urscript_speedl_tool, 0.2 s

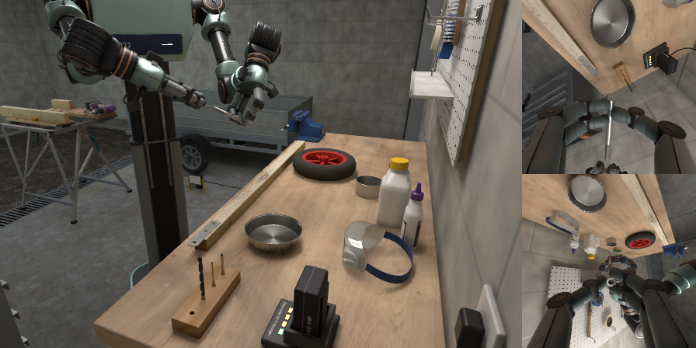R -143 137 762, 77 51 39, -47 2 88, 1, tips 0 -11 145, 12 8 146, -12 7 146. L -48 204 815, -25 81 -53, 60 -30 -74, 0, tips 0 11 129, 12 -7 130, -12 -7 130. Camera 1390, 0 38 92, 100 0 0

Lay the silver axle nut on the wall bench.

speedl(in_tool([0.228, -0.083, -0.004, 0.78, 0.09, 1.03]), a=5) # right
rq_move(255) # right
set_thumb([0.000, 0.000, 0.000]) # right
set_index([0.000, 0.000, 0.000]) # right
set_middle([0.000, 0.000, 0.000]) # right
speedl(in_tool([0.000, 0.000, 0.000, 0.00, 0.00, 0.00]), a=5) # left
rq_move(254) # left
set_thumb([0.000, 0.000, 0.000]) # left
set_index([0.000, 0.000, 0.000]) # left
set_middle([0.000, 0.000, 0.000]) # left
